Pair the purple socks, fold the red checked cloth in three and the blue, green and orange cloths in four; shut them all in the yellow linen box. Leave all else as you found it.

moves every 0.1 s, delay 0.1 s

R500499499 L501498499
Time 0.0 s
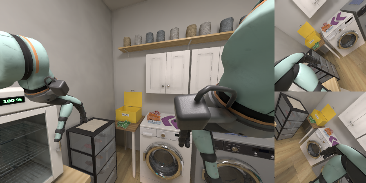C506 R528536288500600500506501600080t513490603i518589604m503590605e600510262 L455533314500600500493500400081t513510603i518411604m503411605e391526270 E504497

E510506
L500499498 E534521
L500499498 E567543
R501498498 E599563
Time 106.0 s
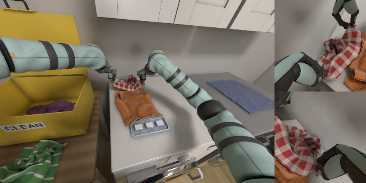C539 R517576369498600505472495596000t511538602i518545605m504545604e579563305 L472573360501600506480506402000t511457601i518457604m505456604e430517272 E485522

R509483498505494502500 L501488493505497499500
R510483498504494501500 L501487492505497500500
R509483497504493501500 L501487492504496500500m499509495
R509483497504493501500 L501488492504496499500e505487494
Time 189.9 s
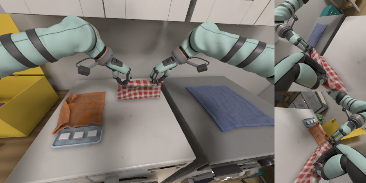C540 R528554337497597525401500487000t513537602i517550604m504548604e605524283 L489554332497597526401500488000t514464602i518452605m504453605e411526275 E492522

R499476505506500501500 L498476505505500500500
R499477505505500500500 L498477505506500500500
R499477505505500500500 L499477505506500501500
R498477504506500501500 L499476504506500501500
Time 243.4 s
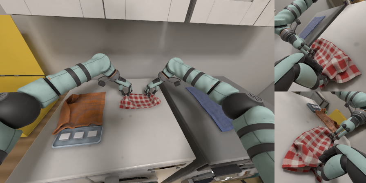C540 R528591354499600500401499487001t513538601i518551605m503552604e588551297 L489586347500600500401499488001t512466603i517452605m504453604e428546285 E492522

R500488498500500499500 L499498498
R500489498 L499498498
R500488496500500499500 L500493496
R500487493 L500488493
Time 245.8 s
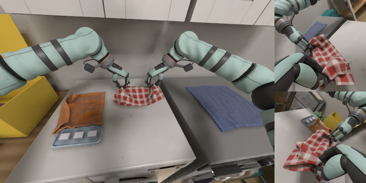C540 R525563338506600501400506497001t513537601i518551605m503552604e596535291 L486563334495600499402495483001t512466603i517452605m504452604e418531280 E492522

R489480484500506498500 L489481488500498503500
R485481484500508498500 L485481489500498503500
R483481485501508498500 L483481490500499502500
R483480485501508497500 L483481490501500503500
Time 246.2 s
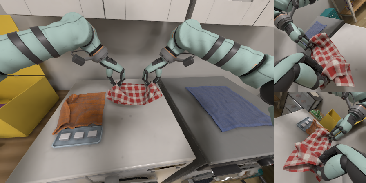C539 R520555332509600500401509506001t513537601i518551605m503552604e596529290 L481555330491600499402491481001t512466603i517452605m504452604e414526277 E492522

R483480485501508497500 L483481490501499503500
R483481485501509498500 L483481490501499503500
R483481485501509498500 L483481490501499503500
R483480485501508497500 L483481490500499503500
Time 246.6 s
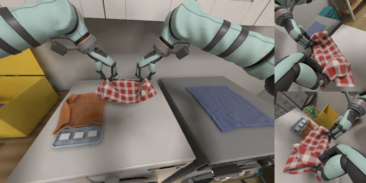C539 R513547326513599500403513519001t513537601i518551605m503552604e592522290 L474547326487599501403488480001t512466603i517452605m504452605e409521272 E492522

R483480485501508497500 L482481490500499503500
R484482486501508498500 L484482490500499503500
R491488491501505499500 L490488493
hold
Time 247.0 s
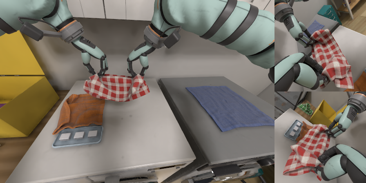C539 R506540320516599500406516530001t513537601i518551605m503552604e586514289 L467540322484599501404484478001t512466603i517452605m504451605e406517268 E492522

R501499500
hold
hold
B500503501
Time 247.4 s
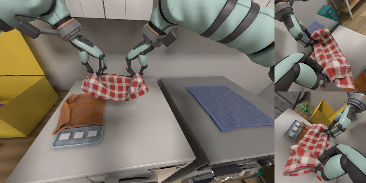C540 R505539320516599500406516531001t513537601i518551605m503552604e585513289 L467539322484599501404484478002t512466603i517452605m504451605e405517268 E492522

B502514504
B505529509
L492500500 B506540512
B506544513
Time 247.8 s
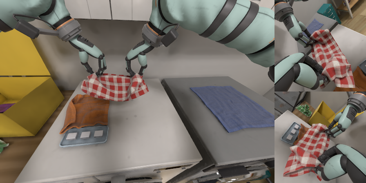C539 R504539320516599500406515531001t513537601i518551605m503552604e585513289 L466539322483598501404483478002t512466603i517452605m504451605e405517268 E492522

B506539512
B504526508
L509498499501500501500
B500501501
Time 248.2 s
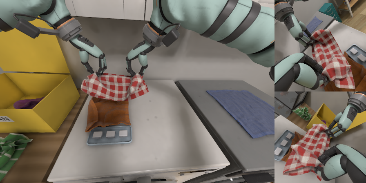C539 R506539320517598500406517531001t513537601i518551605m503552604e590513288 L468540322485599501404485478002t512466603i517452605m504451605e409516268 E492522

L508498499
B501502501
B501504501
L493500500 B501505501
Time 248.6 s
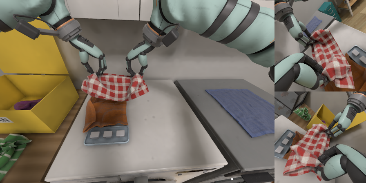C539 R505539320516599500406515531001t513537601i518551605m503552604e585513289 L467539322483599502404484478002t512466603i517452605m504451605e404517268 E492522

B501506502
B501506502
B501507502
B501508502
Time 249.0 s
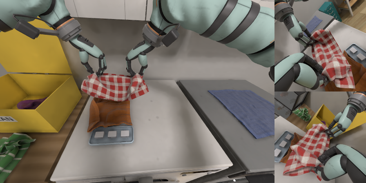C539 R505539320516599500406516531001t513537601i518551605m503552604e586513289 L467539322484599502404484478002t512466603i517452605m504451605e406517268 E492522

B501509503
B501509503
B502509503
B502510503
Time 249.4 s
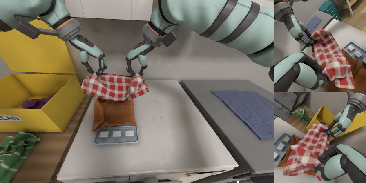C539 R505539320516599500406516531001t513537601i518551605m503552604e586513289 L467539322484599502404485478002t512466603i517452605m504451605e406517268 E492522

B502510503
B501510503
B501510503
B502511503
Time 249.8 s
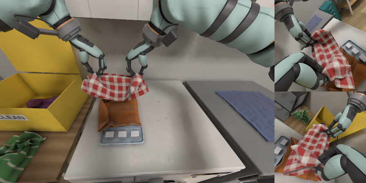C540 R505539320516599500406516531001t513537601i518551605m503552604e586513289 L467539322484599502404484478002t512466603i517452605m504451605e406517268 E492522

B502511503
B501510503
B501509503
B502509503
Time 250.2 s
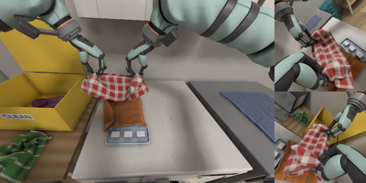C540 R505539320517599500406516531001t513537601i518551605m503552604e586513289 L467539322484599502404485478002t512466603i517452605m504451605e406517268 E492522

B502509503
R501499499 B501508503
B501508502
B501507502
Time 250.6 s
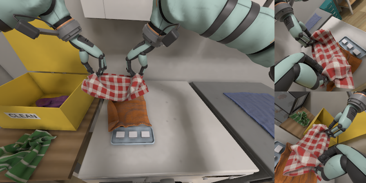C540 R505539320516599500406516531001t513537601i518551605m503552604e586513289 L467539322484599502404485478002t512466603i517452605m504451605e406517268 E492522

B501506502
B501505502
B501504501
B500503501
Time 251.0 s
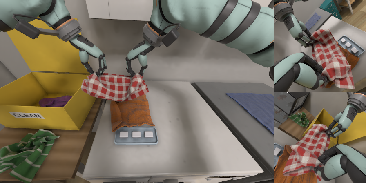C539 R505539320516599500406516531001t513537601i518551605m503552604e586513289 L467539322484599502404485478002t512466603i517452605m504451605e406517268 E492522

B500502501
hold
hold
B500501500
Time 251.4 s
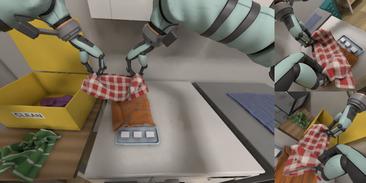C539 R505539320516599500406516531001t513537601i518551605m503552604e586513289 L467539322484599502404485478002t512466603i517452605m504451605e405517268 E492522

hold
hold
B500501500
B501502501
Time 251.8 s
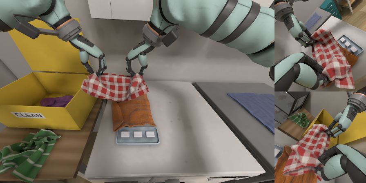C539 R505539320516599500406516531001t513537601i518551605m503552604e586513289 L467539322484599502404485478002t512466603i517452605m504451605e405517268 E492522

B501502501
B500502501
B500503501
B501504501
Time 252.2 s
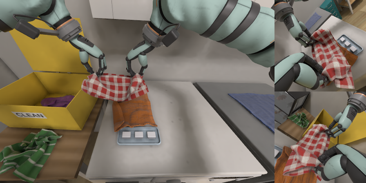C540 R505539320516599500406516531001t513537601i518551605m503552604e586513289 L467539322484599502404484478002t512466603i517452605m504451605e405517267 E492522

B501504501
B500503501
B500503501
B501504501
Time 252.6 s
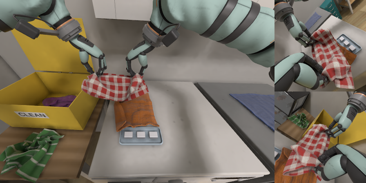C539 R505539320516599500406516531001t513537601i518551605m503552604e586513289 L467539322484599502404485478002t512466603i517452605m504451605e406517268 E492522

B501505501
B501505502
B501505502
B501505502
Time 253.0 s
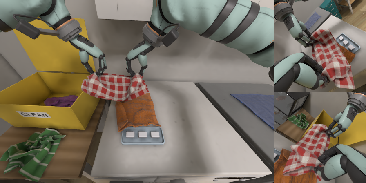C539 R505539320516599500406516531001t513537601i518551605m503552604e586513289 L467539322484599502404484478002t512466603i517452605m504451605e405517268 E492522

B502505502
B502505503
B502506503
R498499500 L498499500 B499494498
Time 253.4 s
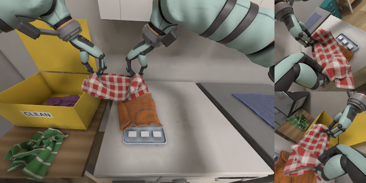C539 R505539321516599500406515531001t513537601i518551605m503552604e585513290 L467539323484599502404484478002t512466603i517452605m504451605e405517269 E492522

B498486495
B498489496
hold
hold
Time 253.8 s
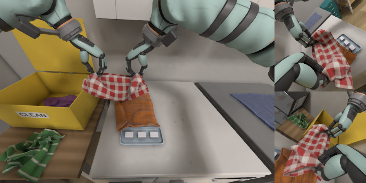C540 R505539320516599500406515531001t513537601i518551605m503552604e584513289 L467539322483599501404484478001t512466603i517452605m504451605e404517268 E492522

R495498497
hold
hold
hold
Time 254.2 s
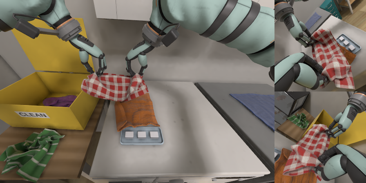C539 R505539320517599500406516531001t513537601i518551605m503552604e586513289 L467539322484599502404485478001t512466603i517452605m504451605e406517268 E492522

hold
hold
hold
L500499499
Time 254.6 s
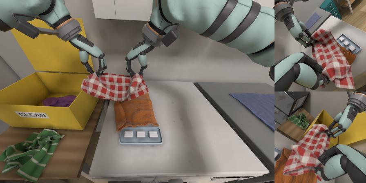C539 R505539320516599500406516531001t513537601i518551605m503552604e585513289 L467539322484599502404484478001t512466603i517452605m504451605e405517268 E492522

hold
hold
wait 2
E505500
E526500
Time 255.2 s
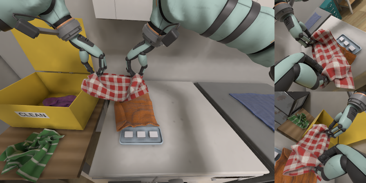C539 R505539320516599500406516531001t513537601i518551605m503552604e585513289 L467539322484599502404484478001t512466603i517452605m504451605e405516268 E492522

E556500
E583500
E593500
E582500
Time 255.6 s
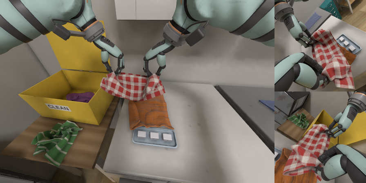C540 R522539318516599497413516547001t513537601i518551605m503552604e596513272 L485539327484599505401484496001t512466603i517452605m504451605e415517285 E503522

E554500
hold
hold
hold
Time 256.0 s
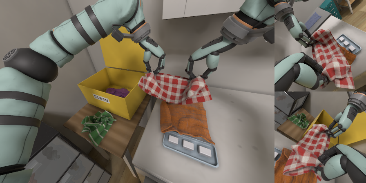C538 R547540309515599493429516569001t513537601i518551605m503552604e605514245 L513540327486599509404484523001t512466603i517452605m504451605e434517306 E519522

hold
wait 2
B500501500
B499509500
R499498499 B497524500
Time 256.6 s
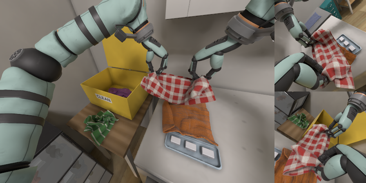C538 R547540308515599493430516570001t513537601i518551605m503552604e605514244 L514540327486599509404484524001t512466603i517452605m504451605e435517307 E520522

B496538499
B495547499
B494550500
B495545500
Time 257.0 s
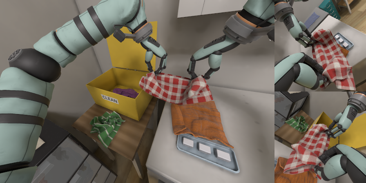C538 R546540309515599493430516570001t513537601i518551605m503552604e604513245 L513540327486599509404484524001t512466603i517452605m504451605e433517307 E520522

B496532499
R508500497 B498516500
B503509506
B510516517
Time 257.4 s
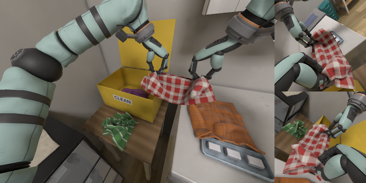C539 R548540308516598492430516570001t513537601i518551605m503552604e608514244 L515540327487599509404485524001t512466603i517452605m504452605e438517306 E520522

B516528528
B519534533
B517531530
B510519519
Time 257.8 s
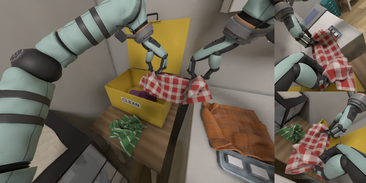C538 R547540309514599492430516570001t513537601i518551605m503552604e603514246 L514540328486599509404484524001t512466603i517452605m504452605e433518307 E520522

hold
hold
hold
hold
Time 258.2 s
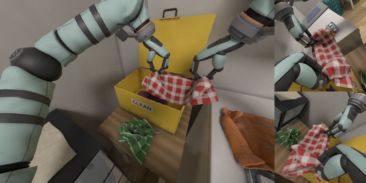C538 R548540307515599493430516570001t513537601i518551605m503552604e606513243 L515539326486599509404484524001t511466603i517452605m504452605e436517306 E520522

hold
hold
hold
hold
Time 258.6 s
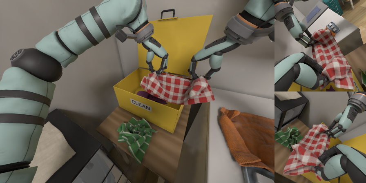C539 R547540309515599492430516570001t513537601i518551605m503552604e605513244 L514540327486599508404485524001t511466603i517452605m504452605e436517306 E520522

hold
hold
R499499500
R498499501
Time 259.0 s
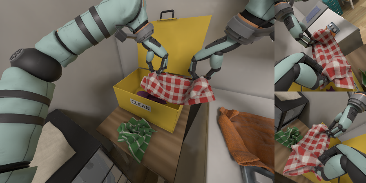C538 R547540309515599493430516570001t513537601i518551605m503552604e605514245 L514540327486599509404484524001t511466603i517452605m504452605e435517307 E520522

R497500506500501499500 L496500507
R494501513500502499500 L493501515501500501500
R491502517499503499500 L491503519
R491502518499503499500 L491503520501500501500
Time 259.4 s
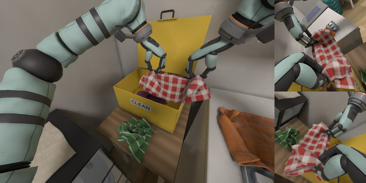C538 R546541312515599492431516571001t513537601i518551605m503552604e602514247 L513540331486599509404484524001t511466603i517452605m504452605e435518307 E520522

R492502518500503499500 L491502520501500502500
R492502518500503498500 L491502519
R492502517500503498500 L492502519501499501500
R492503517500503499500 L491502520502499501500
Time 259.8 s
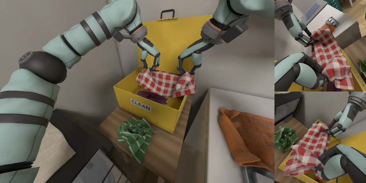C538 R542542320516598490435519573001t513537601i518551605m503552604e595514254 L509542340484598510405482524001t511466603i517452605m504451605e437520308 E520522

R492503518500503499500 L491502520502500502500
R493503518500503498500 L492503520
R495506516 L494506518
R497509514500502498500 L495509515502499502500
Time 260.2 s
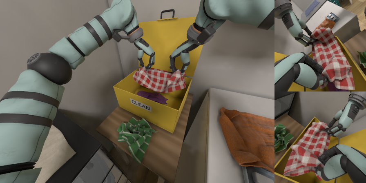C538 R538544329518598488438521576001t513537601i518551605m503552604e587515259 L506544349482598511405480524002t511466603i517452605m504451605e440521309 E520522

R498511513500503498500 L497511514
R498512512500502498500 L497511514502500502500
R498512512500502498500 L497511514
R499511513500502498500 L497511514502499501500
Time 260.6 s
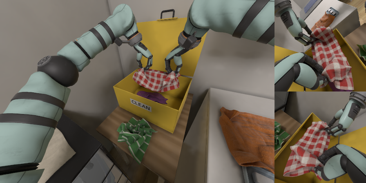C538 R536549335520597487441523577001t513537601i518551605m503552604e581517264 L504549356480597512405478523002t511466603i517452605m504451605e443524310 E520522

R498511513500502498500 L497511514502499502500
R498511512500502498500 L497511514502500502500
R499512512500502498500 L497511514502500501500
R499513512500502498500 L497512513502499502500
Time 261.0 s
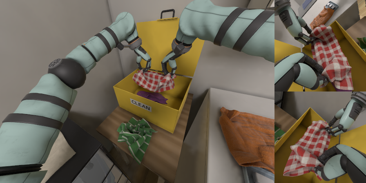C538 R535554342521597485444524579001t513537601i518551605m503552604e574521267 L504554363479597514406476523002t511466603i517452605m504451605e448527311 E520522

R500516508 L497515508
R501519503499501499500 L498519504
R502521500 L499521501502500501500
R502522500 L499522501502500502500
